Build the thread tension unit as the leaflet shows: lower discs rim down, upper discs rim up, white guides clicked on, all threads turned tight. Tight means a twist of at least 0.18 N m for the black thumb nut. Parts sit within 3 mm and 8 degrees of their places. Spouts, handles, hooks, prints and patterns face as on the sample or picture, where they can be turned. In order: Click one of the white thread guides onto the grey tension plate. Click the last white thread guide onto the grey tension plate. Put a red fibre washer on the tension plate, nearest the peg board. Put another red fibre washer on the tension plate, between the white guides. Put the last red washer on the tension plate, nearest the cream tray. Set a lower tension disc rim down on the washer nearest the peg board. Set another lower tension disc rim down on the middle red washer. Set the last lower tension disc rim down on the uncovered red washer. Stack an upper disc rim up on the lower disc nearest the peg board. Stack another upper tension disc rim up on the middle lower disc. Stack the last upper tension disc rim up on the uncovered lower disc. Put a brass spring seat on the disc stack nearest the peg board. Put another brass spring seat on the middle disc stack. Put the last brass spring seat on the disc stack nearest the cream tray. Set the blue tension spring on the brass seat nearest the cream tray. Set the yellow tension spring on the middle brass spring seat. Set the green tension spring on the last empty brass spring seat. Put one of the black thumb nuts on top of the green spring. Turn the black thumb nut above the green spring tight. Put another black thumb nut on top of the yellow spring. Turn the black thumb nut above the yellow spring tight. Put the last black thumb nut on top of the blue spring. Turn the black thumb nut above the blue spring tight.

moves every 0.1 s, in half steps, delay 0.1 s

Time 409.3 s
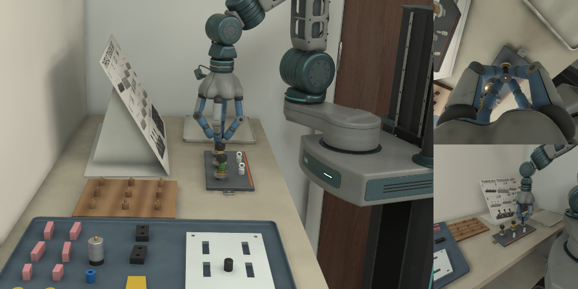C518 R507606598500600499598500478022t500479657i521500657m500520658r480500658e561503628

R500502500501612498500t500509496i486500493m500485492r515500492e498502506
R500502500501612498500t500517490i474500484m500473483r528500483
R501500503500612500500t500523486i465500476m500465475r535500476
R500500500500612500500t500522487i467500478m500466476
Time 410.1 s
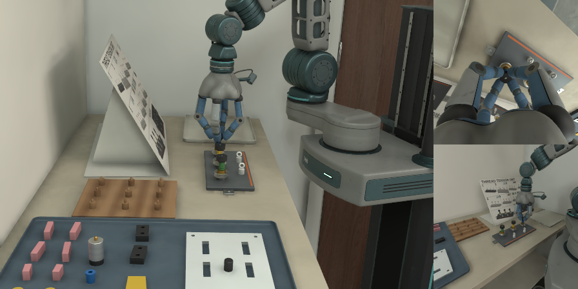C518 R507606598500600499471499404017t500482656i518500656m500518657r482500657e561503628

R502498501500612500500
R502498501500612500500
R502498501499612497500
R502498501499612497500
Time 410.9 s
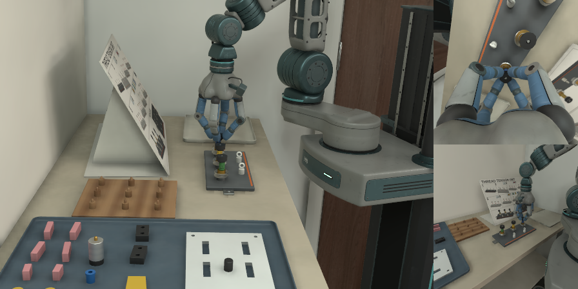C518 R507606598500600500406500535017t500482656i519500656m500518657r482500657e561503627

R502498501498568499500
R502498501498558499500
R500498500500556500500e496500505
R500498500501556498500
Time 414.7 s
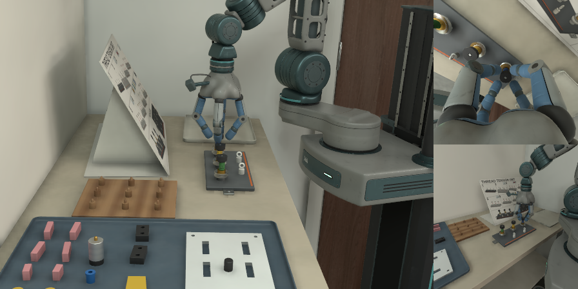C518 R507606598500600499498501600032t500475657i525500657m500526657r474500657e561502626

R500502500500398500500
R500500500499398502500
R500498500499398502500
R500500500500400500500
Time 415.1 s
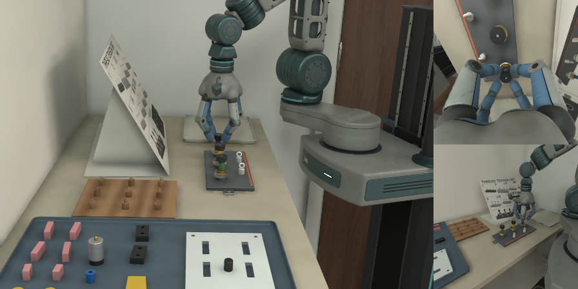C518 R507606598500600499430500572033t500474657i526500657m500526657r473500657e561502627

R500500500500400500500
R500500500500398500500t500499500
R500500500500398500500
R500500500500398500500
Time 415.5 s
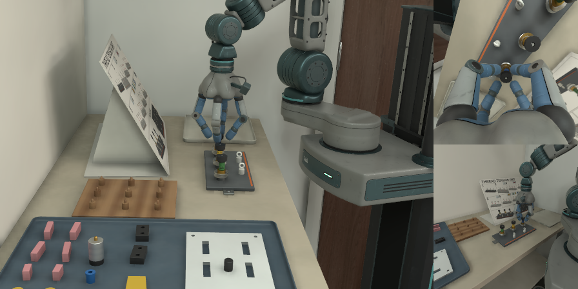C518 R507606598500600499401500514033t500474657i526500657m500526657r473500657e561502627

R500500500499406502500
R500500500499440502500
hold
hold
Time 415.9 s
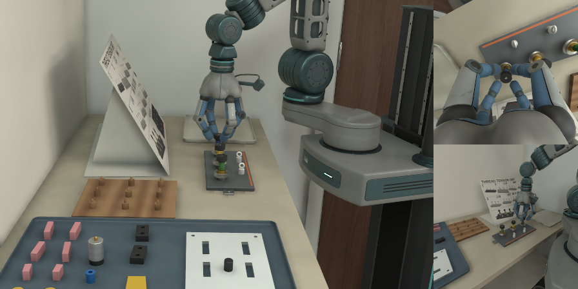C518 R507606598500600499412499452034t500473657i526500657m500526657r473500657e561502627

hold
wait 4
R500502500
hold
hold
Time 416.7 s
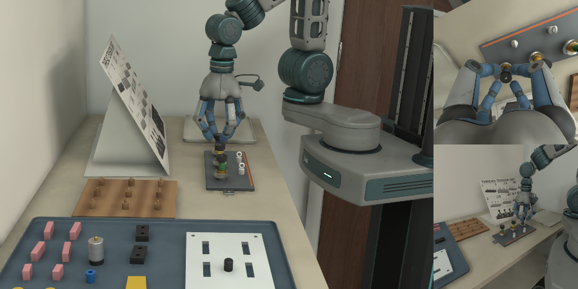C518 R507606598500600499412499453034t500473657i526500657m500526657r473500657e561502627

hold
R500498500500504500500t500504500i496500500m500496500r504500500
R500500500500514500500
R500500500500532500500t500504500i495500500r504500500
R500500500500546500500t500504500i495500500m500496500r504500500
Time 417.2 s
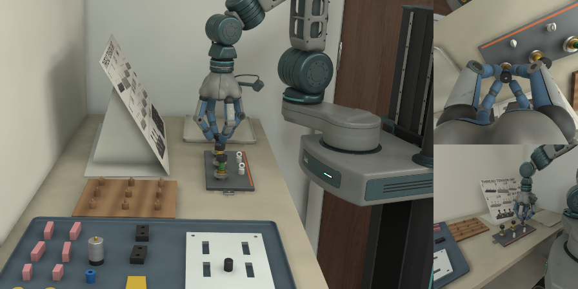C518 R507606598500600499410499457029t500476657i524500657m500524657r476500657e561502627

R500500500501554498500t500504500i495500500m500496500r504500500
R500500500501556498500t500504500i499500500r504500500e498502506
R500500500500554500500t500505500i501500500m500501500r505500500
R502500501500554500500t500504498i492500496m500494497r507500497
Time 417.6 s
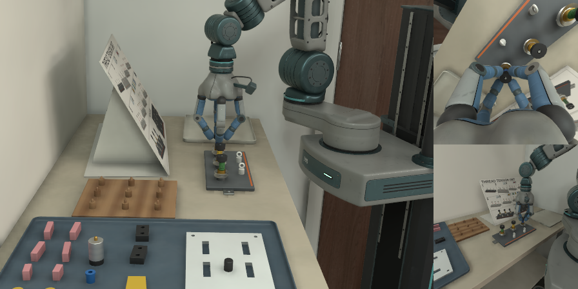C518 R507606598500600499400500498022t500480658i521500658m500521657r480500658e561503627

R501500498500556500500t500512493i476500488m500479489r519500489
R499500497500556500500t500520487i465500477m500466478r530500479
R500500500500556500500t500522486i464500475m500464476r534500476
R500498500500556500500t500521487i464500476r533500477
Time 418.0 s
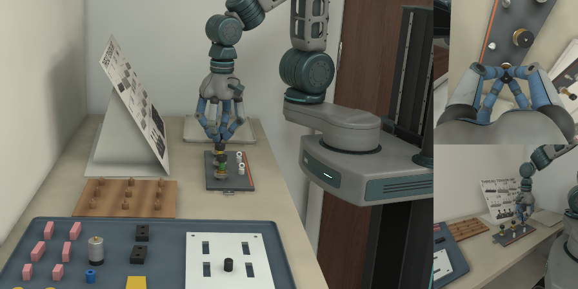C518 R507606598500600500407500537018t500482656i519500657m500520657r482500657e561503627

R500498500500556500500i465500476m500466477r532500478
R500498500500556500500t500520488
R500498500500556500500
R499498502500554500500
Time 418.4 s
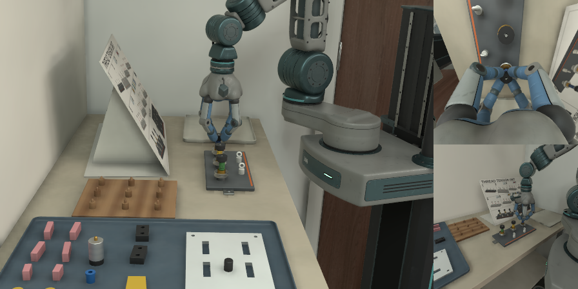C518 R507606598500600500429500571018t500483656i519500657m500520657r482500656e561503627

R499498502500542500500
R499498502500530500500
R499498502500522500500
R500500500500496500500
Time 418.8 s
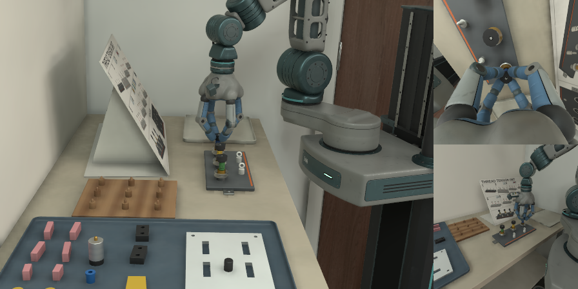C518 R507606598500600500451500587018t500482656i519500657m500520657r482500656e561503627

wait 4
R500498500t500514492i474501485m501475485r524501486
Rt500504498i492500497m500492497r507500497
R500496500t500499500i501500500m500501500r499500500
Rt500497500i503500500m500503500r497500500
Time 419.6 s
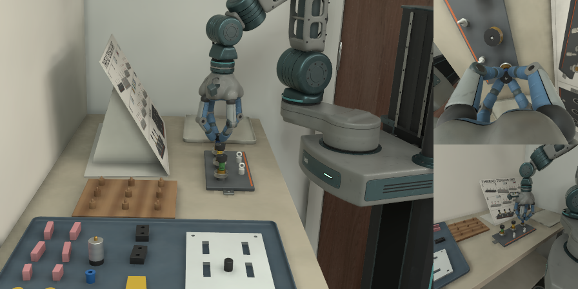C518 R507606598500600500447500585019t500482656i519500657m500520657r482500657e561503627

R500496500
R500494500
R500484500
R502470501m500499500
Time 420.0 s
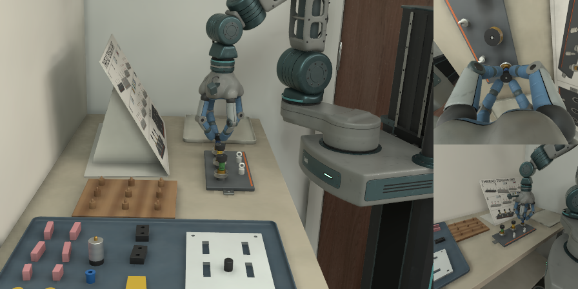C518 R507605598500600500448500585025t500479656i522500657m500523657r479500657e562503627

R506452500i501500500m500499500r499500500
R511440500t500498501m500501500r498500500
R519432500
R527432501t500498501i501500500m500502501r498500501
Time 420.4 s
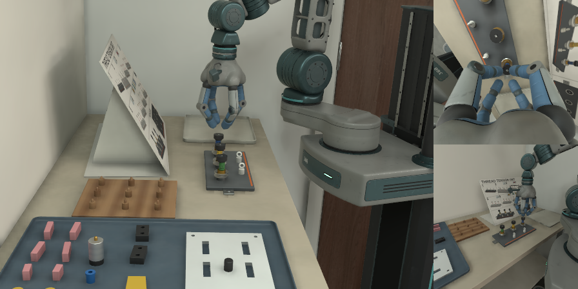C518 R508596598499600499448500585024t500479656i523500657m500522657r478500657e567503630

R532436501
R532446499
R528460499t500499500
R519474500
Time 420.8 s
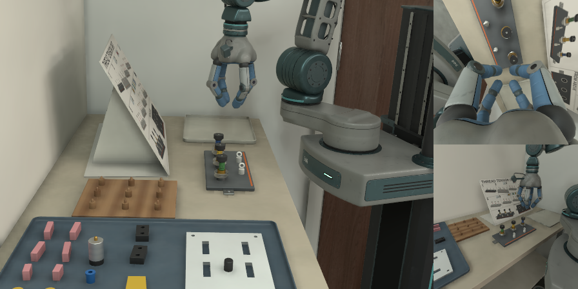C518 R514582598499600499448500585028t500477657i524500657m500524658r476500658e576505636

R508486501
hold
hold
hold
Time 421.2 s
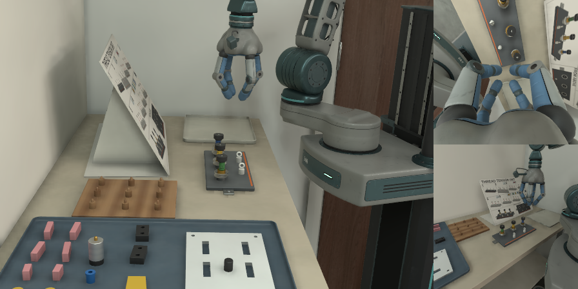C518 R517579598499600499448500585029t500476657i524500657m500524658r476500658e578506637

hold
hold
hold
hold
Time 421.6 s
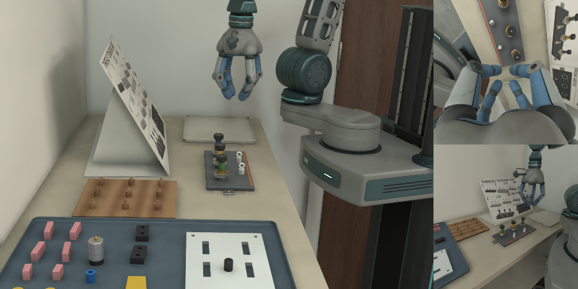C518 R517579598500600500448500585029t500476657i524500657m500524658r476500658e577505637

hold
hold
hold
hold
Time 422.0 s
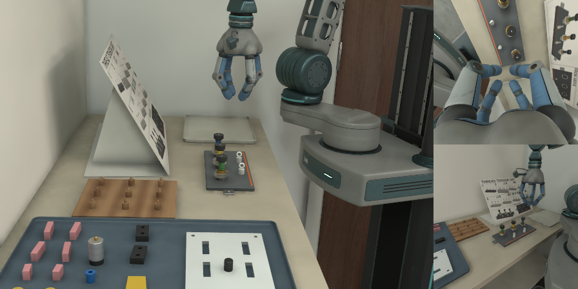C518 R517579598500600500448500585029t500476657i524500657m500524658r476500658e577505637

done
